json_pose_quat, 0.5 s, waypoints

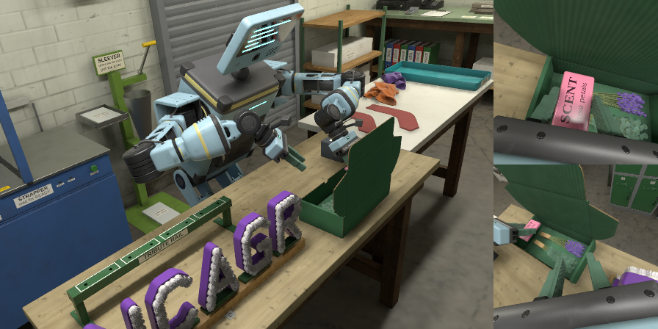R 536 -192 246, 54 49 -69, 65 -76 -4, 35. L 580 90 119, 64 0 -77, 2 -100 1, 53. Base. Camera 1174 -1063 829, -62 63 -47, 74 67 -7
{"right": {"position": [0.536, -0.192, 0.246], "rotation": [0.152, -0.864, -0.312, -0.365], "gripper": 0.035}, "left": {"position": [0.580, 0.090, 0.119], "rotation": [0.002, 0.940, 0.012, 0.340], "gripper": 0.053}, "base": [0.000, 0.000, 0.000]}

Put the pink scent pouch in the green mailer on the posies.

{"right": {"position": [0.536, -0.192, 0.245]}, "left": {"position": [0.577, 0.007, 0.080], "rotation": [0.004, 0.940, 0.006, 0.340], "gripper": 0.052}}
